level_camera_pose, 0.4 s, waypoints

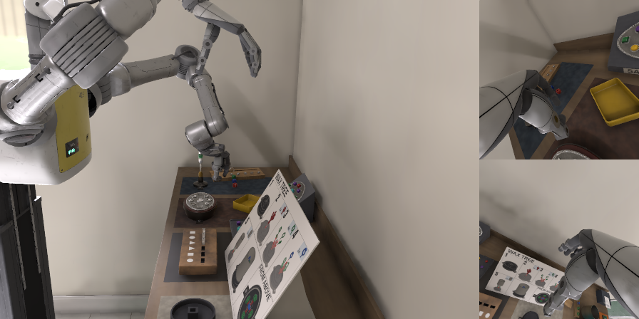R -27 110 997, 0 100 0, 100 0 -6, 104, tips 9 -10 133, 25 112 135, 7 113 135, -11 113 131. L -53 569 1532, 8 100 5, -44 8 -89, 10, tips 17 -32 122, 18 -70 124, 7 -46 80, -11 -43 71. Base. Camera 1468, 1 31 95, 100 -2 0
R493528499500600500600500494104t500500500i500500500m500500500r500500500 L487642633508600505456508411010t500500500i500500500m500500500r500500500 B500500500

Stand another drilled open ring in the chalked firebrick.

R493527499 L491642670503600509492509401010r500500499
